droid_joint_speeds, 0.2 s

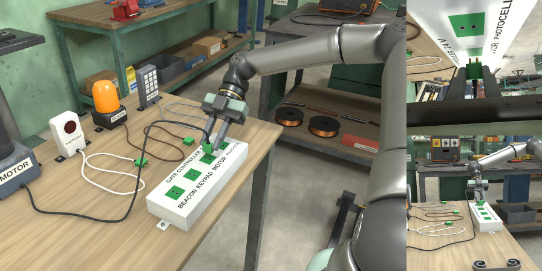R joints 86 66 70 97 -14 75 -105, 441 -200 92, 0 77 -64, -100 0 0, 25. Torso joints 497. Base. Camera 120 324 535, 45 -69 -56, -84 -54 -2

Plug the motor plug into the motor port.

[0.01, 0.00, 0.01, 0.01, -0.01, -0.01, -0.03, 1.00, 0.000, 0.000, 0.000, 0.00]
